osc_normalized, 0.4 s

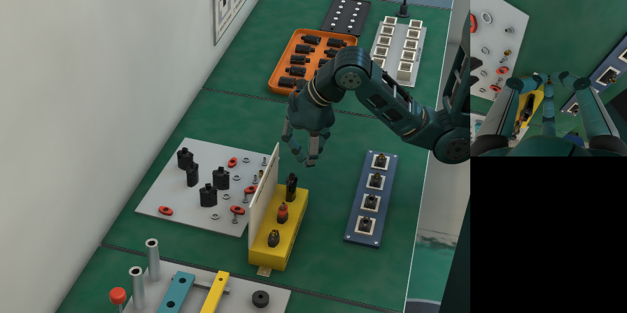R 237 263 77, 1 1 -100, -75 -67 -1, 7, tips 0 -11 152, 11 6 152, -10 6 153. Base. Camera -737 895 979, 71 -34 -62, -43 -90 0

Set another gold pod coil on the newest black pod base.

[-0.556, -0.158, -0.026, -0.005, -0.004, 0.041, 1.00, 0.000, 0.000, 0.000, 0.000, 0.000, 0.000, 0.000, 0.000, 0.000, 0.000, 0.000, 0.000]
